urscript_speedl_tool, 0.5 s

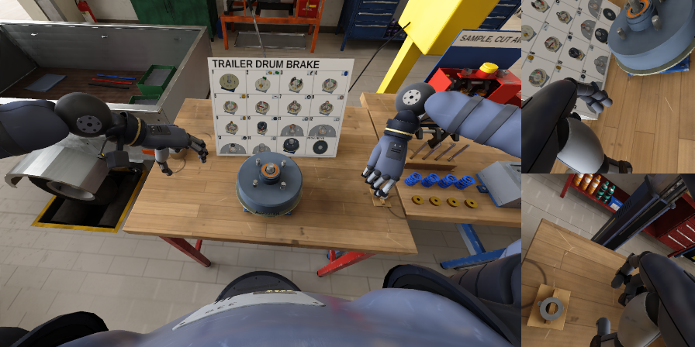R 319 462 276, -1 100 0, -37 -1 -93, 26, tips 16 19 107, 16 75 107, 7 44 74, -10 40 66, -22 39 59. L -199 411 307, 0 100 0, -85 0 -53, 75, tips 15 -2 124, 24 -92 125, 6 -92 125, -10 -40 66, -21 -39 60. Base. Head -7 56. Camera 1399, 0 83 56, 100 0 0

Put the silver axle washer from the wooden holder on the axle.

speedl(in_tool([0.082, -0.026, 0.073, 0.01, 0.00, -0.54]), a=5) # right
rq_move(187) # right
set_thumb([0.000, 0.000, 0.000]) # right
set_index([0.000, 0.000, 0.000]) # right
set_middle([0.000, 0.000, 0.000]) # right
set_ring([0.000, 0.000, 0.000]) # right
set_little([0.000, 0.000, 0.000]) # right
speedl(in_tool([0.000, 0.000, 0.000, 0.00, 0.00, 0.00]), a=5) # left
rq_move(56) # left
set_thumb([0.000, 0.000, 0.000]) # left
set_index([0.000, 0.000, 0.000]) # left
set_middle([0.000, 0.000, 0.000]) # left
set_ring([0.000, 0.000, 0.000]) # left
set_little([0.000, 0.000, 0.000]) # left
set_base([0.000, 0.000, 0.000])
set_head([0.00, 0.00])
